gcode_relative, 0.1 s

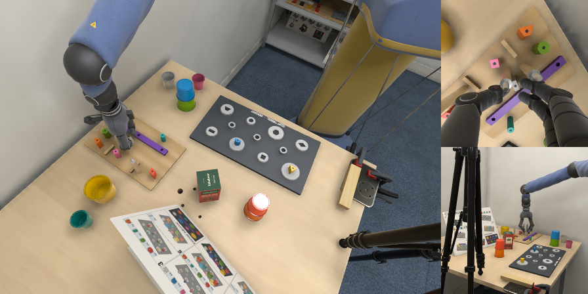R 559 -935 62, -9 -4 -100, -91 -41 9, 17, tips 0 -20 177, 15 20 178, -15 19 178. Base. Camera 930 -578 783, -49 -4 -87, -20 98 7

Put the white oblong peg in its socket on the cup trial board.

G91 G1 X0.1 Y0.2 Z-4.2 A0.0 B0.0 C0.0 S9.2
M100 (thumb) 0.0 3.4 0.0
M100 (index) 0.0 -2.5 0.0
M100 (middle) 0.0 -2.4 0.0
